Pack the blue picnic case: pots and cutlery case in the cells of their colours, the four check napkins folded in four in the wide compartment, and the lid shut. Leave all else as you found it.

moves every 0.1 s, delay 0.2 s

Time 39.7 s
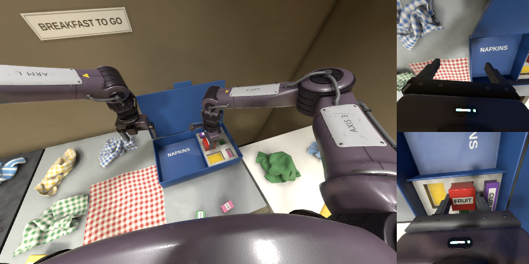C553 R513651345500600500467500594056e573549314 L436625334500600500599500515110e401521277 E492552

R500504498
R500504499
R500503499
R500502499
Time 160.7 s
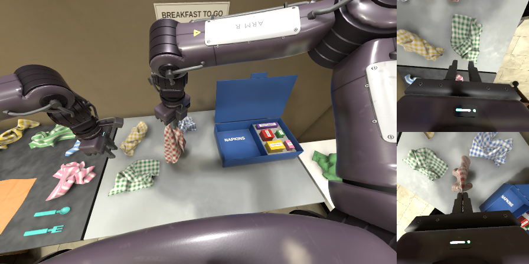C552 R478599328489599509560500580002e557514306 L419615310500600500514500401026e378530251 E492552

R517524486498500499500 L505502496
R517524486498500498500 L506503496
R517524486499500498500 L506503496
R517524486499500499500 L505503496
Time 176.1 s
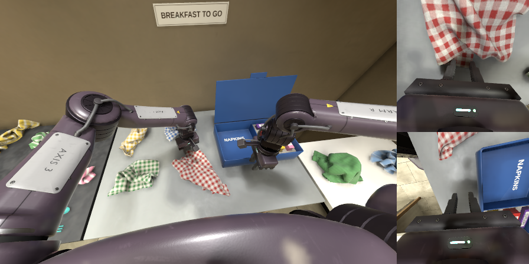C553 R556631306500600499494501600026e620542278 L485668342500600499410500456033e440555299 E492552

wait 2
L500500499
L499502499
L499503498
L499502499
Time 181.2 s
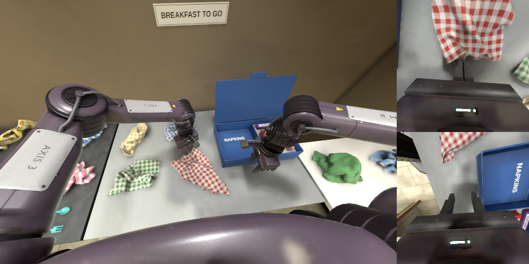C553 R556631305493600500493500600040e623544273 L485658340502600497414500449002e436551299 E492552

R497499496499499507500 L502468488495490496500
R497500495499499509500 L503466486495489495500
R496500495499499509500 L503465486495489495500
R497499495500499509500 L503464485495489495500e484486494
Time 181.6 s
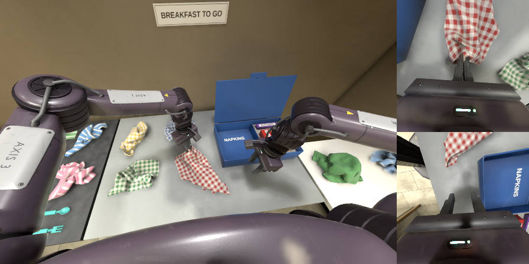C553 R555631304484599499492500600040e626547267 L486645335507599492422501438002e429545298 E492552

R497499496500499509500 L503464486495489495500
R497499495499499509500 L504464486494489495500
R497499495499499509500 L503465486494489495500
R497499495500499509500 L503464486495489495500
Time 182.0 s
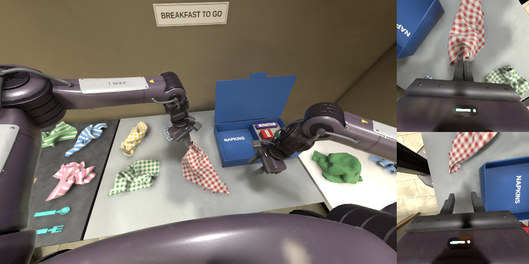C552 R554631302470595497490500600040e629553257 L488629330516598487434501425002e421539295 E492552

R496499494499499509500 L504464484495489495500
R495499493499500509500 L506464480496488494500
R495500493499500510500 L508464478497488493500
R495500492499499510500 L509464476497488492500e478497487
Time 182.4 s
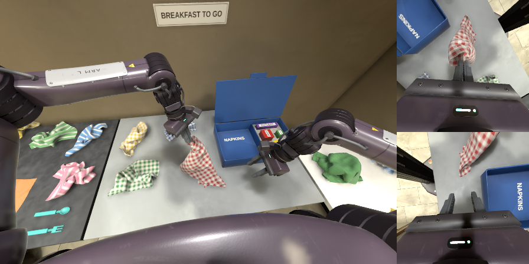C552 R552631301457590495489500599040e630557249 L490613323527595484448500414002e413536291 E492552

R495499492499499510500 L509465476497488492500
R495499491499499510500 L510464476497488492500
R495500491499499510500 L510464475497488492500
R495500491499499510500 L509465475497489492500
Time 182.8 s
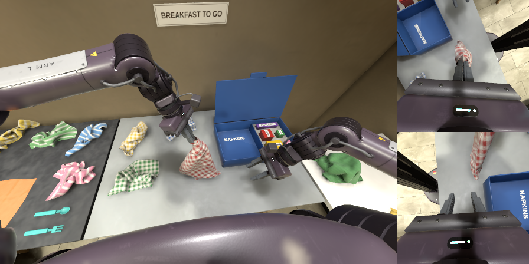C552 R551631298443582493488500599040e630560242 L495597314540591487466502406002e403535285 E492552

R495499492499499510500e500497494 L509465476497489492500
R495499492499499510500e501493497 L509465477497488492500
R495499492499499510500e500495496 L508467477497488492500
R494499493499500509500e500498497 L507472478498490493500
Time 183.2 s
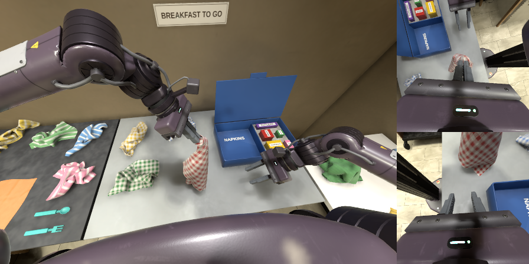C552 R549631294431572490486500599040e630561236 L500581303553584492483501401002e395536280 E492552

R494499494499500507500e499497498 L507475480500492494500
R495499493499500507500e501496500 L506478481500493495500
R495499494499500507500e501494502 L506480482500493495500
R494500494499500506500 L506481482500493494500
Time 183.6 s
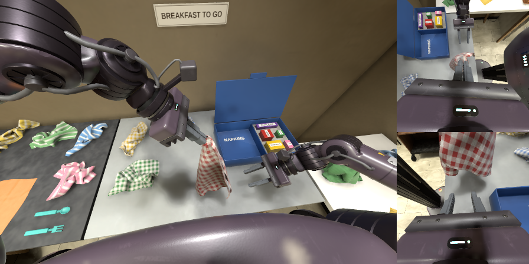C552 R547631292423562489486500599040e630559235 L503569294562579499498501400002e391536276 E492552

R494500494499500506500 L506481481500493494500
R494499494499500507500 L505480481500493495500
R495499495500500506500e501494504 L505481483500494495500
R497499496500500503500e501496503 L503489489500496497500
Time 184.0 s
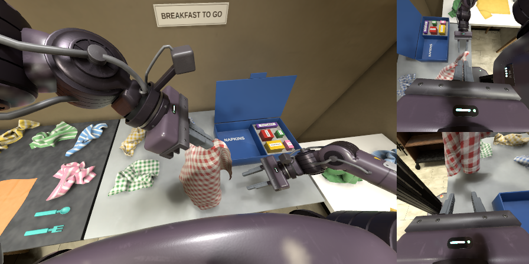C552 R544631289417554488486500599040e630558235 L506560287568573507510501400002e389535273 E492552

Re500500501
L499499499
hold
hold
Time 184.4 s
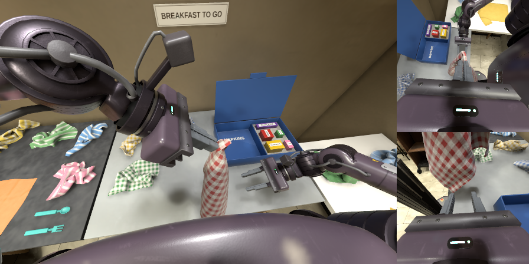C552 R543631289414550488485500599040e630557235 L508556283570571510515500401002e389533272 E492552

hold
hold
R498500498
hold
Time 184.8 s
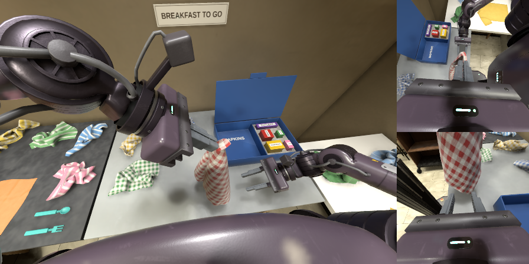C552 R543631289414550488486500599040e630556235 L508556283570571510514500401002e389533272 E492552

R499499499
hold
hold
hold
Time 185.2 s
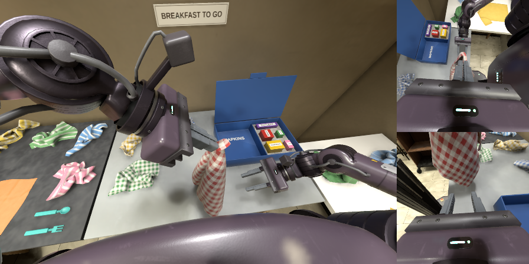C552 R543631288414550488485500599040e630556235 L508556283570571510514500401002e389533272 E492552

hold
hold
hold
hold
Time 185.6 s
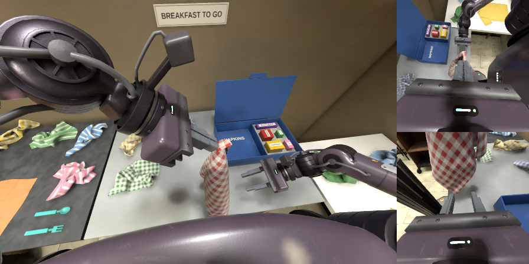C552 R543631288414550488486500599040e630556235 L508556283570571510514500401002e389533272 E492552

hold
hold
hold
hold
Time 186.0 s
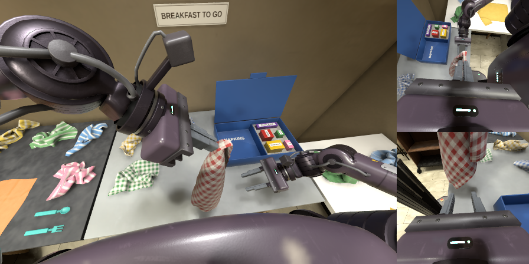C552 R543631288414550488486500599040e630556235 L508556283570571510514500401002e389533272 E492552

hold
hold
hold
hold
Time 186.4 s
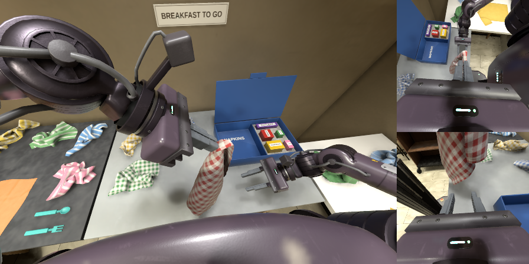C552 R543631288414550488486500599040e630556235 L508556283570571510514500401002e389533272 E492552

hold
hold
hold
hold
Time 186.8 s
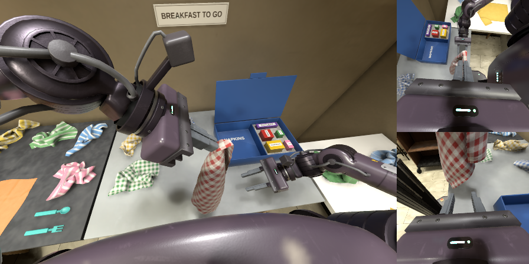C552 R543631288414550488486500599040e630556235 L508556283570571510514500401002e389533272 E492552

hold
hold
hold
hold
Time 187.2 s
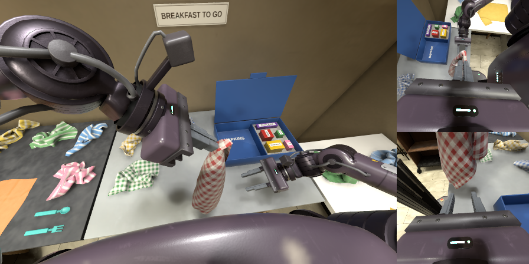C552 R543631288414550488486500599040e630556235 L508556283570571510514500401002e389533272 E492552

hold
hold
hold
hold
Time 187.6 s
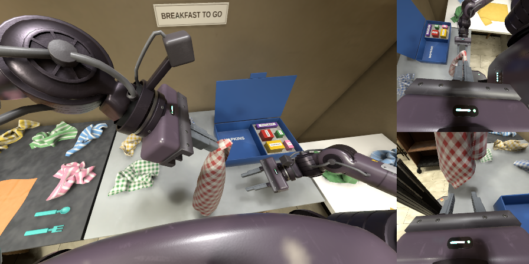C552 R543631288414550488486500599040e630556235 L508556283570571510514500401002e389533272 E492552

hold
hold
hold
hold
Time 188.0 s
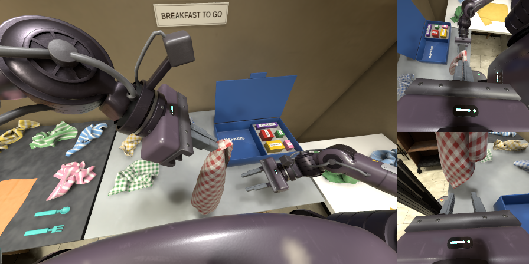C552 R543631288414550488486500599040e630556235 L508556283570571510514500401002e389533272 E492552

hold
hold
hold
hold
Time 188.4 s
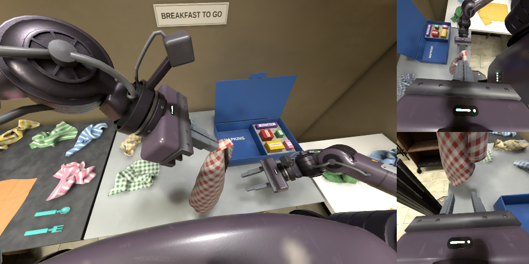C552 R543631288414550488486500599040e630556235 L508556283570571510514500401002e389533272 E492552

hold
hold
hold
hold
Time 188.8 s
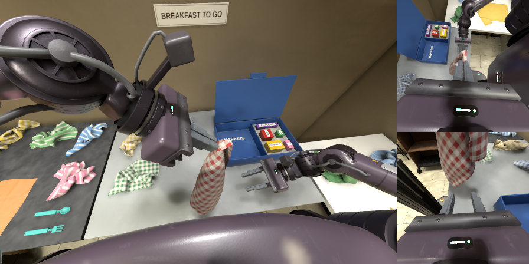C552 R543631288414550488486500599040e630556235 L508556283570571510514500401002e389533272 E492552

hold
hold
hold
hold
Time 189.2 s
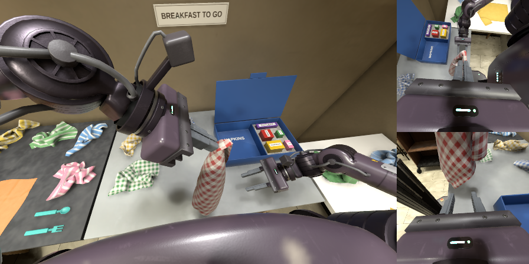C552 R543631288414550488486500599040e630556235 L508556283570571510514500401002e389533272 E492552

hold
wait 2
R501499500500500499500 L498504509
R502498501500500497500 L498509519500500501500e501503502
R502498503500500496500 L497510524499500502500e503501503
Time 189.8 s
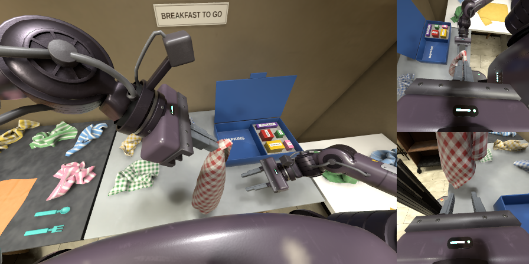C552 R543631289414550488485500599040e630556235 L508557284570571510514500401002e389533272 E492552

R503498502500500496500 L497510524500500502500
R503497502501500497500 L497510521500500502500
R502497501501500496500 L496511518500499502500
R502498501501500493500 L494513514500499503500
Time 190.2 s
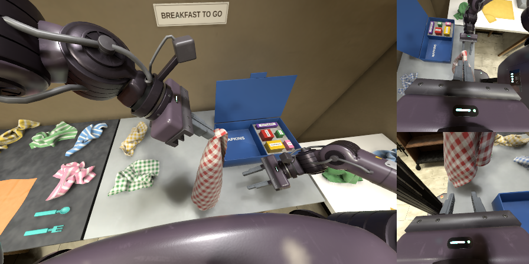C552 R545630290417555488486500599040e630556235 L507561295568573509514500401002e390534274 E492552

R502498503501500490500 L492514510500500505500
R502498503501500489500 L491515507500500505500
R502498503501500489500 L491516505499500505500
R502498503502500489500 L490517503499500505500
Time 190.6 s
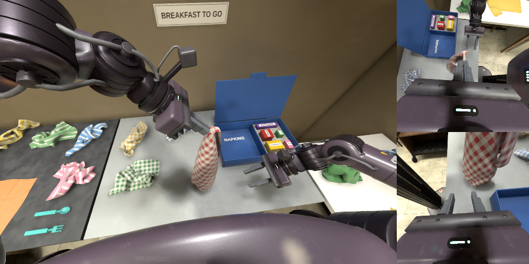C552 R546629291424565489486500599040e630556235 L504567301563577509514500401002e391535276 E492552

R501498503502500489500 L488518501500500505500
R498498502501500491500 L486520497500500505500
R496498502501500493500 L483521493499499505500
R494499502501500494500 L481523491499499505500
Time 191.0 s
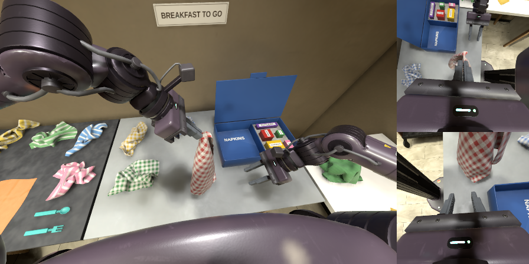C552 R547629293436576491486500599040e630556237 L500576303557582508514500401002e391536276 E492552

R493499501501500495500 L480525489500500505500e490505490
R493499501501500495500 L480525488500500505500
R493499502501500494500 L480523488499500505500
R493500503501500494500 L480524489499500505500
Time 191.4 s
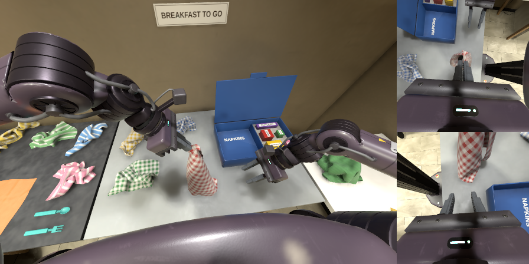C552 R545628294443582492486500599040e630555242 L492587299551586508515500401002e387539272 E492552

R494500502501500495500 L480525489499500505500
R494499501501500495500 L480524488499500505500
R493499501501500494500 L480524488500500505500
R492499501500499494500 L480525488500500505500
